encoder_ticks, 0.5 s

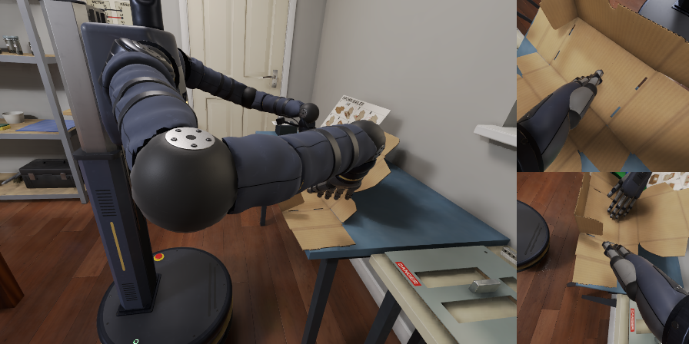R joints 59 70 -66 105 96 -69 -40, 459 -314 849, -8 -19 -98, 34 92 -20, 30, tips 56 104 74, 27 144 97, 4 154 101, -18 145 97, -40 123 85. L joints 66 24 -77 83 73 -84 -46, 532 97 785, 13 48 -87, 18 85 49, 28, tips 55 -104 74, 26 -140 101, 4 -153 102, -18 -145 97, -40 -123 85. Torso joints 633. Base. Camera 209 -732 1182, 17 88 -44, 98 -16 6
2724,2849,1301,3244,3137,1268,1589,30,56,104,74,27,144,97,4,154,101,-18,145,97,-40,123,85,2802,2316,1172,2989,2874,1092,1520,28,55,-104,74,26,-140,101,4,-153,102,-18,-145,97,-40,-123,85,633,0,0,2048

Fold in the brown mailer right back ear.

2659,2786,1329,3014,3270,1321,1319,30,55,104,74,27,144,96,4,154,101,-18,145,97,-40,123,85,2806,2298,1144,2970,2850,1070,1528,13,55,-104,75,27,-144,96,7,-137,117,-18,-145,97,-40,-123,85,632,0,0,2048
